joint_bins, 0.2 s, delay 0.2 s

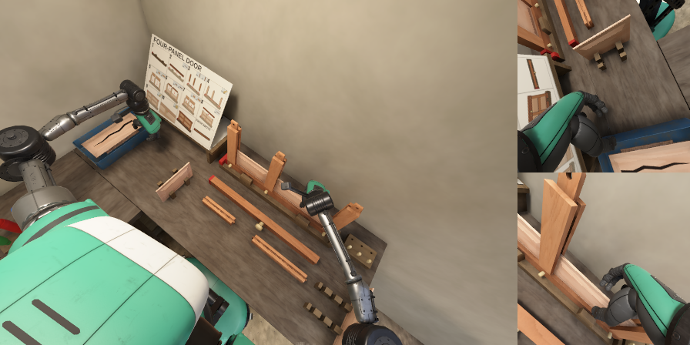R joints 85 47 -84 102 58 -66 50, 558 -134 203, -2 1 -100, 99 17 -2, 41, tips 16 20 125, 22 77 126, 5 76 125, -10 40 67, -21 39 60. L joints 87 83 -90 84 90 -83 -74, 403 555 166, -14 58 -80, -21 78 60, 48, tips 15 -15 124, 24 -79 125, 7 -78 125, -10 -40 66, -21 -39 60. Torso joints 306. Base. Camera 139 -117 964, 45 21 -87, 59 -80 12

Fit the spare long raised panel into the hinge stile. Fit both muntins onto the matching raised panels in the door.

118 144 120 152 107 129 151 129 128 128 128 128 128 128 128 128 128 128 128 128 128 128 128 130 126 130 149 125 136 175 126 128 128 128 128 128 128 128 128 128 128 128 128 128 128 128 127 128 128 128
